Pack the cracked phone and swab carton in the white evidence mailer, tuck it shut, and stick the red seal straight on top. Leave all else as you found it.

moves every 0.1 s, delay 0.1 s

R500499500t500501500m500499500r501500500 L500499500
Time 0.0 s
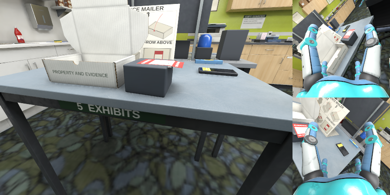C526 R573476312457517589588529537126t500427623i572500623m500572623r428500623e647457213 L435478288584513552553486417126t500573623i573500623m500427623r427500623e354462198 E503526

Rt500504500m500495500r505500501
Rt500504500r522500505
Rt500505501m500494501r522500505
Rt500507501m500493501r522500504
Rt500507501m500493501r522500501
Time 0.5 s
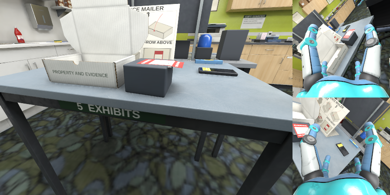C526 R573476312457517589588529537120t500433624i572500623m500566624r446500628e646457213 L435478288584513552554486417126t500573623i573500623m500427623r427500623e354462199 E503526

Rt500506500m500494500r522500499
Rt500506500m500494500r522500498
Rt500507499m500494499r521500496
Rt500507499m500494499r521500494
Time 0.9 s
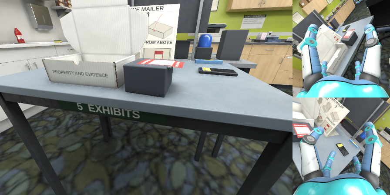C526 R573476312457517589588529537105t500440624i572500623m500559624r468500628e646457213 L435478288584513552554486417126t500573623i573500623m500427623r427500623e354462199 E503526

Rr520500493
Rr519500491
Rr518500490
Rr517500488
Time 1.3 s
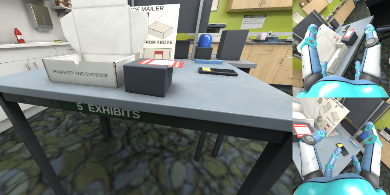C526 R573476312457517589588529537092t500447623i572500623m500553623r494500619e646457213 L435478288584513552553486417126t500573623i573500623m500427623r427500623e354462199 E503526

Rr516500487
R500498499r514500486 L500498499
R501495499r511500487e499496499 L499495500
R501490499r507500489e500491499 L499491500e500493500
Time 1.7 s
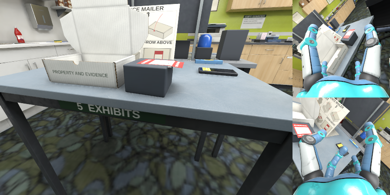C526 R573475312457517589588529537092t500447623i572500623m500553623r511500606e646457213 L435478288584513552554486417126t500573623i573500623m500427623r427500623e354462198 E503526

R500486499r504500491e500487500 L500486499e499489500
R500481499r502500493e500483500 L501482499e499487500
R500477499r501500493e500481500 L501478499e499488500
R500473499r500500494e500480500 L500473499e498490499
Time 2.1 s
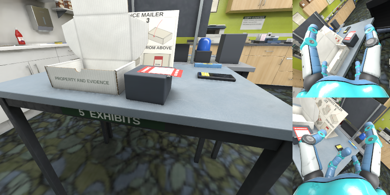C526 R573475312457517589588529537092t500447623i572500623m500553623r518500593e646458213 L435478288584513552553486417126t500573623i573500623m500427623r427500623e354464199 E503526

R500472500r500500494e500480499 L499471499e498490499
R500477500r500500494e501483500 L499476500e499490500
R500481500r499500494e501486501 L500481500e499490501
R500480499r499500494e501486500 L500480500e499490501
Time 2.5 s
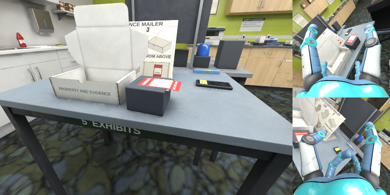C526 R573474312458517589589529537092t500447623i572500623m500553623r518500586e647458213 L435476288584513552553486417126t500573623i573500623m500427623r427500623e353468199 E503526

R500480499r499500495e502487500 L500480499e499489500
R500479499e502487501 L500479499e499488500
R500477500r500500498e502487501 L500478500e499486501
R500478500e502488501 L500478500e499487501
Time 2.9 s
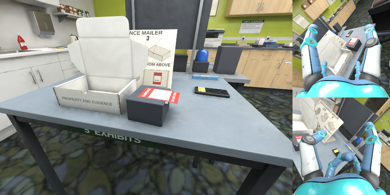C526 R573474312458517589589528537092t500447623i572500623m500553623r517500580e647462213 L435477288584513552553486417126t500573623i573500623m500427623r427500623e353473199 E503526

R500479500e502489501 L500478500e499487501
R500479500e502490501 L500479499e500487501
R500479500e502490501 L500479499e499488501
R500479500e501490502 L500479500e500489500
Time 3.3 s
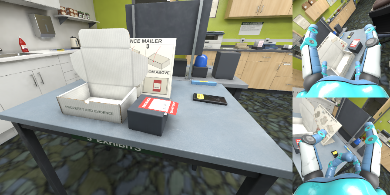C526 R573474312457517589588529537092t500447623i572500623m500553623r517500579e648465214 L435477288585513552553486417126t500573623i573500623m500427623r427500623e353476199 E503526

R500478499e501490501 L500477500e500488501
R500478499e501491501 L500478500e500488501
R500479500e501492502 L500479499e501489502
R500480500e501492502 L500479500e500490501
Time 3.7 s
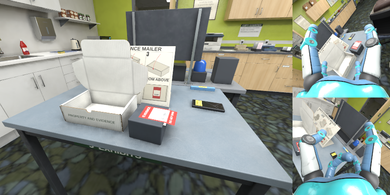C526 R573474312458517589589528537092t500447623i572500623m500553623r517500579e648469214 L435477288584513552553486417126t500573623i573500623m500427623r427500623e352479200 E503526

R500478500e501492502 L500478500e500490502
R500479500e500494502 L500480500e501491502
R500480500e500497503 L500480499e501493502
R500481499e500500503 L500481499e502496502
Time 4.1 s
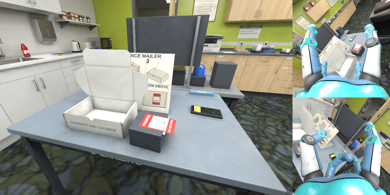C526 R573475312457517589589528537092t500447623i572500623m500553623r517500579e648474215 L435477289585513552553486417126t500573623i573500623m500427623r427500623e353483201 E503526

R500484499e499503503 L500485500e503498502
R500490500e498508503 L500489500e502505502
R500496500e498512503 Le502510503
Re500509501
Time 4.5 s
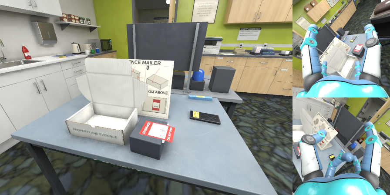C526 R573477312457517589588528537092t500447623i572500623m500553623r517500579e648484217 L435479289585513552553486417126t500573623i573500623m500427623r427500623e354491202 E503526

hold
hold
hold
B503500507
B507500520
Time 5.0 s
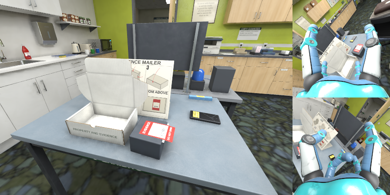C526 R573477312457517589588528537092t500447623i572500623m500553623r517500579e648486217 L435479289585513552553486417126t500573623i573500623m500427623r427500623e354493202 E503526

L499499501 B512500536
R499499502 B517501551
B521501562
R499499501 L500499500500499500500 B524502569
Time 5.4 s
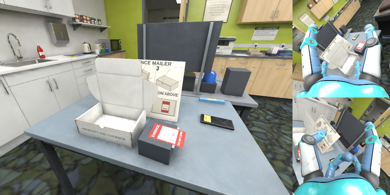C526 R573477312457517589588528537092t500447623i572500623m500553623r517500579e648486218 L435479288585513552553486417126t500573623i573500623m500427623r427500623e354493202 E503526

B526503573
R499499501 B526504571
B525505566
B523506554
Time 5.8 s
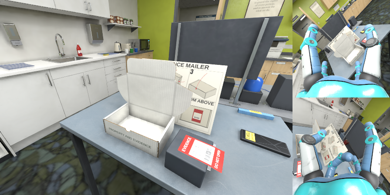C526 R573477312457517589588528537092t500447623i572500623m500553623r517500579e648486218 L435479288584513553554486417126t500573623i573500623m500427623r427500623e354492201 E503526

B519508537
R500499499 B514508524
B509510510
R502497495 L501498497500501500500
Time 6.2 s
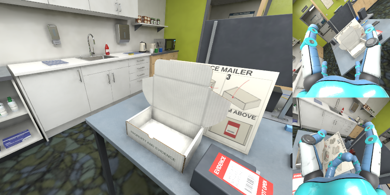C526 R573477312457517589589528537092t500447623i572500623m500553623r517500579e648486217 L435479288584513553554486417126t500573623i573500623m500427623r427500623e354492201 E503526

R501497496
hold
hold
hold
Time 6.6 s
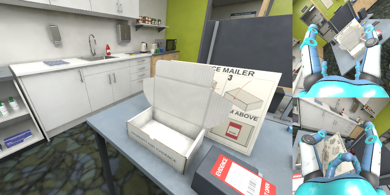C526 R573477312457517589589528537092t500447623i572500623m500553623r517500579e648486218 L435479288585513552553486417126t500573623i573500623m500427623r427500623e354493202 E503526

R500499500
hold
hold
L500499500
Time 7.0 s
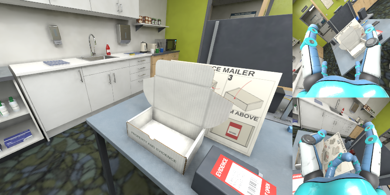C526 R573477312457517589589528537092t500447623i572500623m500553623r517500579e648486217 L435479289585513552553486417126t500573623i573500623m500427623r427500623e354493202 E503526

hold
B500500500 E497501
E480505
E450513
